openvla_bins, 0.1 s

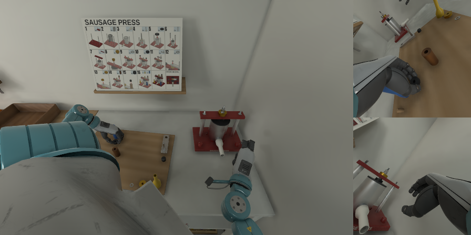R 253 128 557, 34 -12 93, 37 -90 -25, 40, tips 15 19 124, 21 74 125, 4 74 125. L -328 126 755, 0 74 67, -98 13 -14, 22, tips 16 -29 125, 24 -65 125, 7 -66 126. Base. Head 47 42. Camera 626, 0 -74 -67

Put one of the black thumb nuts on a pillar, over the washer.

128 128 128 128 128 128 107 128 128 128 128 128 128 128 128 128 128 127 127 128 128 128 16 128 127 128 128 129 128 128 129 128 128 128 128 128 128
